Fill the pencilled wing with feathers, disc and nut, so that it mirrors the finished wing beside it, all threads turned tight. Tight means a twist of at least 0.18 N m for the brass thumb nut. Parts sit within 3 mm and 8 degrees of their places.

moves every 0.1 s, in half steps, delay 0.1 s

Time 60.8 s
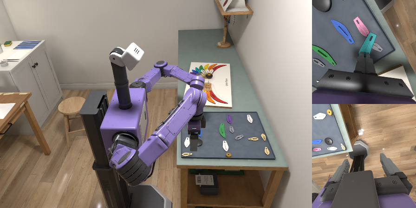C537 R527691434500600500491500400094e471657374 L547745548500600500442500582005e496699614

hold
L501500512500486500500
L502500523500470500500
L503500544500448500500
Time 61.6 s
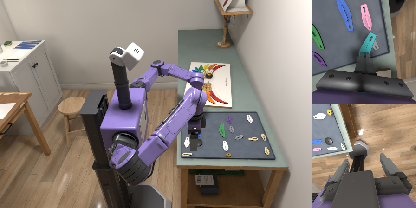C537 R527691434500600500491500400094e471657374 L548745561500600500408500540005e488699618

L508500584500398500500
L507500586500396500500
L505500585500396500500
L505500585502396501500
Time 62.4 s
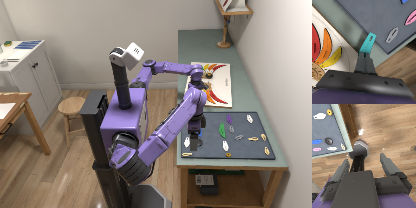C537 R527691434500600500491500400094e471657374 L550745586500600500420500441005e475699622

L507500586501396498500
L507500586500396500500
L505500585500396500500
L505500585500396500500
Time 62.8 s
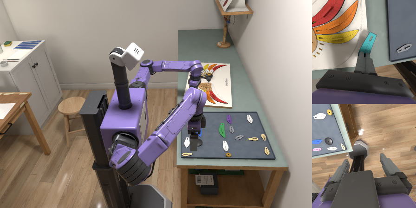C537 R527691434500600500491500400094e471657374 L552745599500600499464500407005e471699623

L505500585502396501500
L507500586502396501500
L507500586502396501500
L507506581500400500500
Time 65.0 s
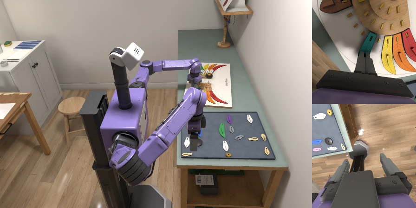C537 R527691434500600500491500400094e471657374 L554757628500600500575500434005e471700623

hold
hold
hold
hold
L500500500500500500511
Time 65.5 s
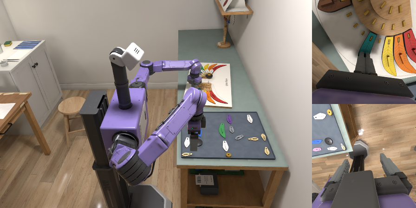C537 R527691434500600500491500400094e471657374 L554758628500600500575500434005e471700623

hold
hold
hold
L501488498
L499468497
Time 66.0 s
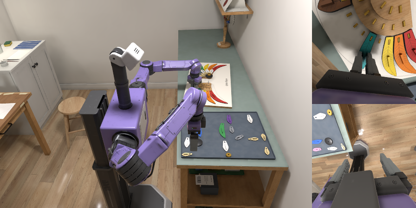C537 R527691434500600500491500400094e471657374 L554758628500600500575500434016e471700623

L498448481501498498500
L497436452500492500500
L496438413500486500500
L494452379500480500500
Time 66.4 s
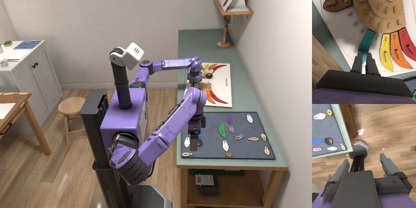C537 R527691434500600500491500400094e471657374 L554751624500600500577500436016e470700623

L494470357500476500500
L493484345500474500500
L493492341499474502500
L491498340499474502500
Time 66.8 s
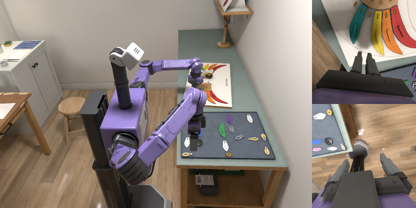C537 R527691434500600500491500400094e471657374 L553746603501600500584500446016e472699623

L492500338499474502500
L492500338500474500500
L492500338498474499500
L490500337498474499500e582492473
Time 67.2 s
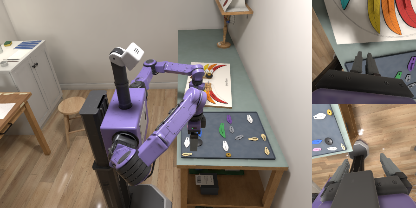C537 R527691434500600500491500400094e471657374 L552746575500600501592500460016e482698621

L490502337497472501500e591494464
L491502340497472501500e602498452
L491506344497474501500
L492512352498476499500
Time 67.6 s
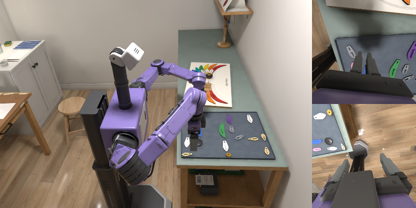C537 R527691434500600500491500400094e471657374 L551746553500600501596500472016e496697614

L493520368498478499500
L494528384498482499500
L496536407497486501500
L497542429499490502500
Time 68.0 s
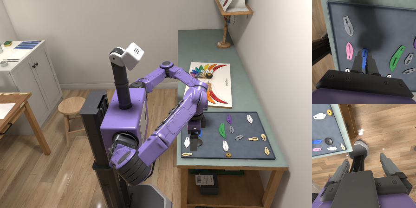C537 R527691434500600500491500400094e471657374 L550749533500600501599500483016e509698605

L498542454500492500500
L499536475
L499526488
hold
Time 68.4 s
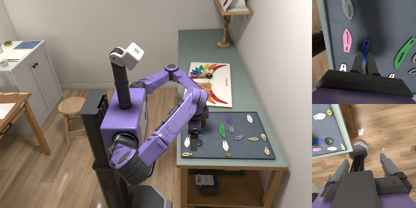C537 R527691434500600500491500400094e471657374 L549755526500600501599500487016e513700601

hold
hold
hold
hold
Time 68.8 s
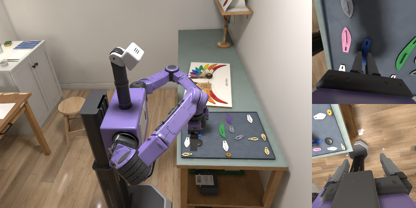C537 R527691434500600500491500400094e471657374 L549756526500600501599500488016e513701601

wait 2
L500510500
L500520500
L500526500
L500524500
L500522500
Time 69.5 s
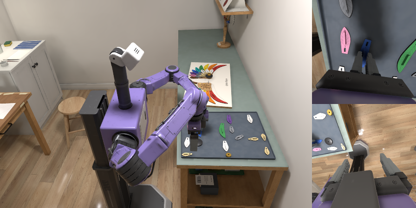C537 R527691434500600500491500400094e471657374 L549760526500600501599500487016e513702601

L500518500
L500514500
hold
hold
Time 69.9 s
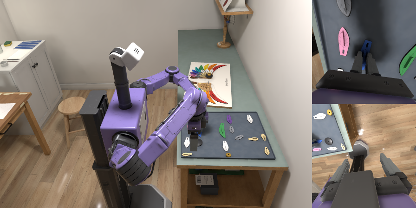C537 R527691434500600500491500400094e471657374 L549762526500600501599500487016e513703601

hold
L500504500499500502484
hold
hold
L500504500500500500500
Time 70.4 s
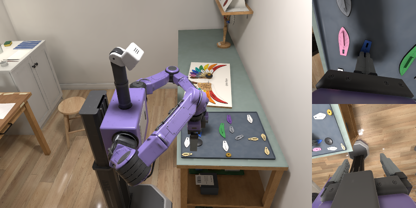C537 R527691434500600500491500400094e471657374 L549762525500600500599500488005e513703601

L500500500
L500482500
L500460504500502500500
L501430525500506500500
L502414555500514500500
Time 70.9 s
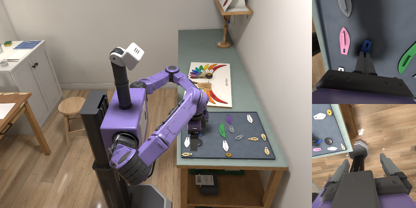C537 R527691434500600500491500400094e471657374 L549755527500600500599500486005e512701602

L502420592500522500500
L502436623500530500500
L503460644500534500500
L504478656500538500500
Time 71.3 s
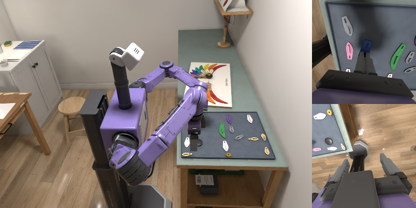C537 R527691434500600500491500400094e471657374 L550746546501600499596499471005e501696611

L504490660502538501500
L503496662502540501500
L505498663502540501500
L504500665502540501500
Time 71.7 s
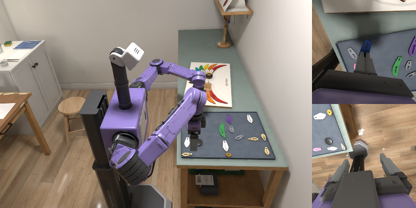C537 R527691434500600500491500400094e471657374 L551744570500600499587500451005e485697619

L504502665502540501500
L504502665502540501500
L504502665502540501500
L504502665503540499500
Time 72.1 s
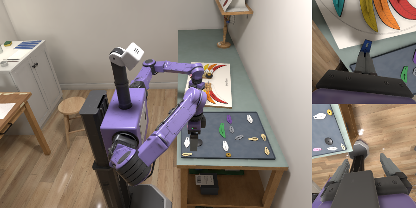C537 R527691434500600500491500400094e471657374 L552745595500600499575500434005e474699622

L504502665503538499500
L505504663503538499500
L504510656502538501500
L505518645502536501500
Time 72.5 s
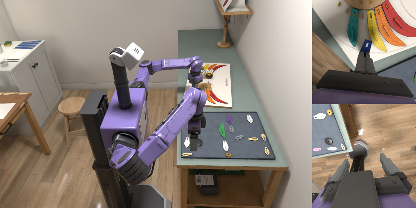C537 R527691434500600500491500400094e471657374 L553745617500600499562500422005e470700623

L504528629502530501500
L503536608503526499500
L501544580503518499500
L501546556503514499500
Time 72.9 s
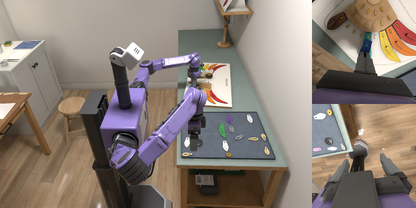C537 R527691434500600500491500400094e471657374 L554751636500600500549500413005e471700623

L500544531
L501534516
L500522504
hold
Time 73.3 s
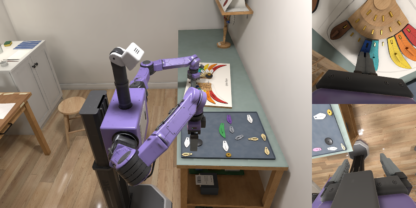C537 R527691434500600500491500400094e471657374 L554756639500600500547500412005e471701623

hold
hold
L500500500
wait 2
L500504500
L500508500
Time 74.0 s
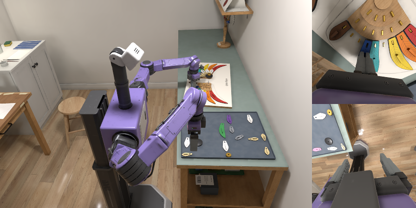C537 R527691434500600500491500400094e471657374 L554756639500600500547500412005e471701623

L500512500
L500512500
hold
hold
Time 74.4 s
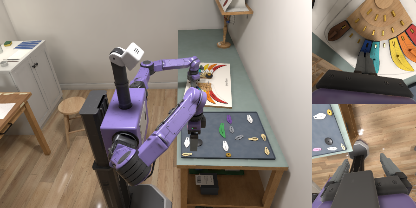C537 R527691434500600500491500400094e471657374 L554758639500600500547500412005e471701623

hold
hold
L500500500498500499511
hold
hold
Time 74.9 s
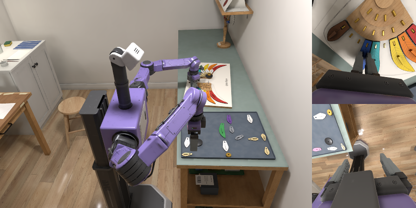C537 R527691434500600500491500400094e471657374 L554758639500600500547500412016e471701623

hold
L500488500
L500470500
L508450484500494500500
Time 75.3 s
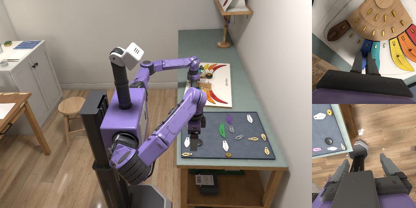C537 R527691434500600500491500400094e471657374 L554757639500600500547499412016e471701623

L522436455502486501500
L540438422500476500500
L556450394502466501500
L566468374500460500500
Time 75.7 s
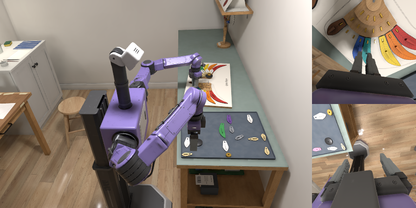C537 R527691434500600500491500400094e471657374 L559748629500600500555500417016e475699622

L571482363500456500500
L571492359500456500500
L572498357500456500500
L572500357500456500500
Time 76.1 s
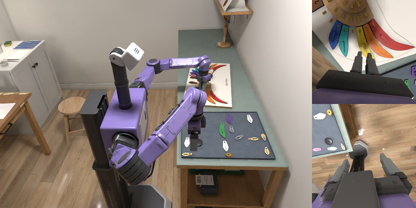C537 R527691434500600500491500400094e471657374 L571746605500600501575501434016e487696619

L574500358498454499500
L574500358498454499500e592496449
L574500358498454499500
L572500357498456499500
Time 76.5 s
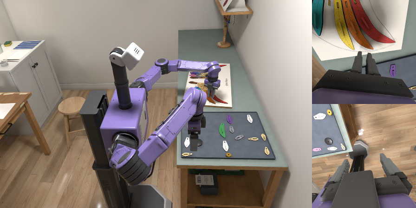C537 R527691434500600500491500400094e471656374 L581746586500600500588500452016e501694611

L572502357498456499500
L569506362498458499500
L566512370500458500500
L559520384500462500500
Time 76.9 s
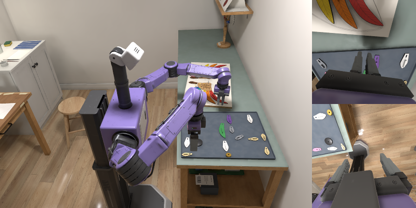C537 R527691434500600500491500400094e471656374 L592746565499600500596500473016e515694598

L552526398501468498500
L541534420501474498500
L532540440499482497500
L521540461498488499500
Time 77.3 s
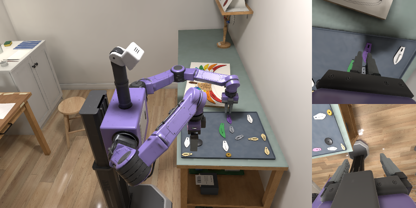C537 R527691434500600500491500400094e471656374 L599751550500600500599500488016e524696587

L512536479
L504526491
hold
hold
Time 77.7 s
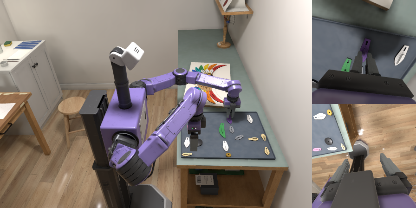C537 R527691434500600500491500400094e471656374 L600756548500600500600500491016e525699584

L500502500
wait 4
L500510500
L500520500
L500526500
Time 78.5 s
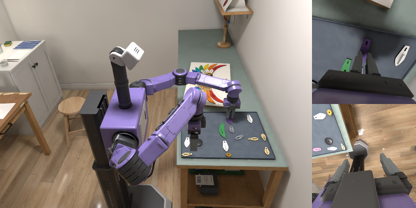C537 R527691434500600500491500400094e471656374 L601757548500600500600500491016e525700584

L500524500
L500520500
L500518500
L500514500
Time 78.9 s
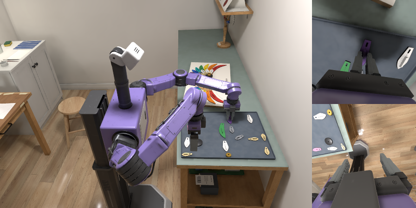C537 R527691434500600500491500400094e471656374 L601761548500600500600500491016e525701584

hold
hold
hold
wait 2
L500502500500500500485
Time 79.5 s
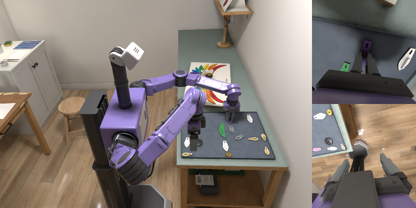C537 R527691434500600500491500400094e471656374 L601762548500600500600500491016e525702584

hold
hold
hold
L500498500
L500480500
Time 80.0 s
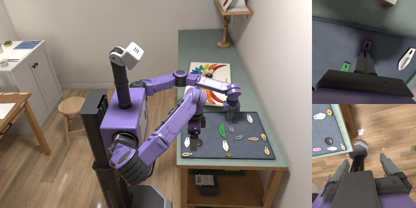C537 R527691434500600500491500400094e471656374 L601762548500600500600500491005e525702584

L498454504
L487426527500510500500
L470412557500520500500
L451420596500534500500
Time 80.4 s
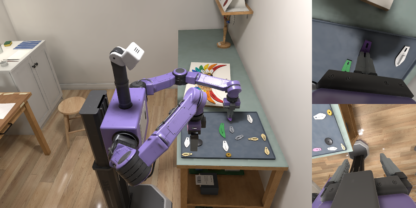C537 R527691434500600500491500400094e471656374 L599753551500600500599500487005e523697587

L438438623500544500500
L428464643500550500500
L423480649501554503500
L421492653501556503500
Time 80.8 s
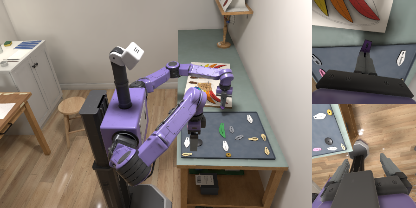C537 R527691434500600500491500400094e471656374 L589745571501600500593499464005e511693603

L421498653501556503500
L420500655502556501500
L420502655500556500500
L420500655500556500500
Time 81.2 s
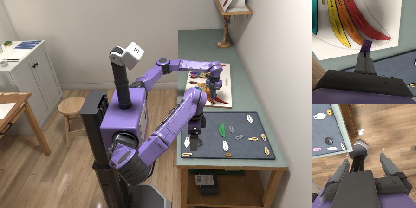C537 R527691434500600500491500400094e471656374 L578745595501600500578500438005e496693614

L421502653499556502500
L421502653502556501500
L422502651502556501500
L424508647502554501500
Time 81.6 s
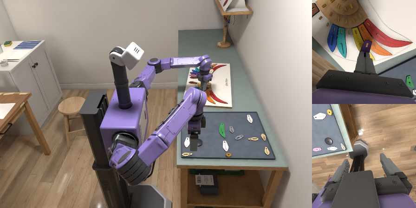C537 R527691434500600500491500400094e471656374 L564745622501600500553499415005e482696621

L427514640502552501500
L435526624502546501500
L446534607500540500500
L459544580500530500500
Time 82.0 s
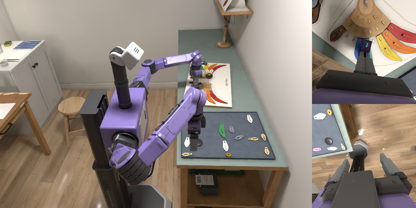C537 R527691434500600500491500400094e471656374 L555748639500600500533500406005e473699623

L473548556500520500500
L482544531502512501500
L492536516
L497522505
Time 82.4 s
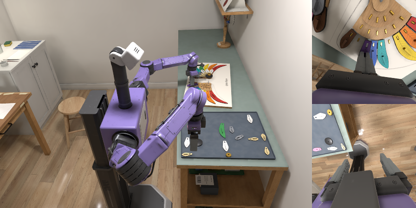C537 R527691434500600500491500400094e471656374 L552755646500600500524500403005e471700623

L499512502
hold
hold
hold
hold
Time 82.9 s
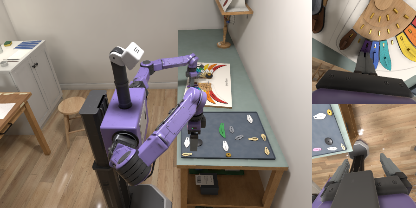C537 R527691434500600500491500400094e471656374 L552756646500600500524500403005e471701623

hold
L500504500
L500508500
L500512500
L500512500
hold
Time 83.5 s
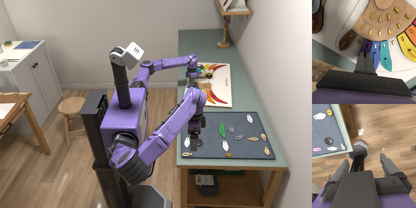C537 R527691434500600500491500400094e471656374 L552758646500600500524500403005e471701623

hold
hold
hold
L500500500500498500511
hold
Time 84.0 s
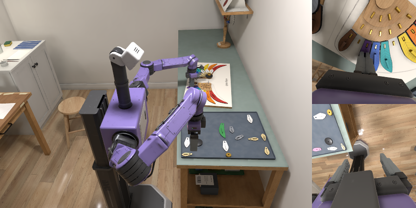C537 R527691434500600500491500400094e471656374 L552758646500600500524500403006e471701623

hold
hold
L498488499
L498466499
L497446479500510500500
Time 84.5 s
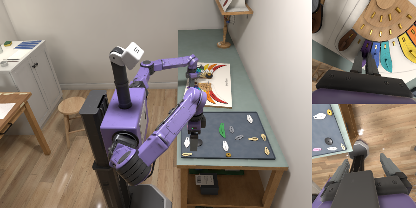C537 R527691434500600500491500400094e471656374 L552758646500600500525500403016e471701623

L492434443500528500500
L486438402500548500500
L482452369500566500500
L478470349500576500500
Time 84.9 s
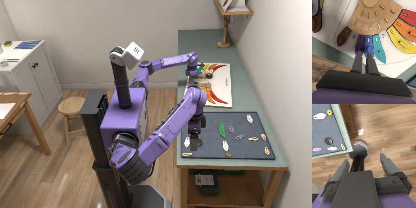C537 R527691434500600500491500400094e471656374 L550748635500600500505500400016e467702623

L477484337499580502500
L474494334499582502500
L473498331499584502500
L474500329499584502500
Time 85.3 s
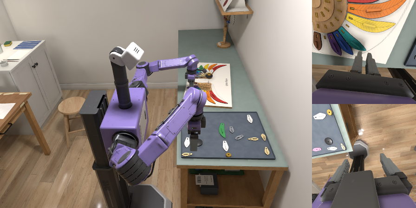C537 R527691434500600500491500400094e471656374 L547746610501600501463501407016e464703624

L474502329497584501500
L474502329497584501500
L474502329497584501500
L474500329499584502500
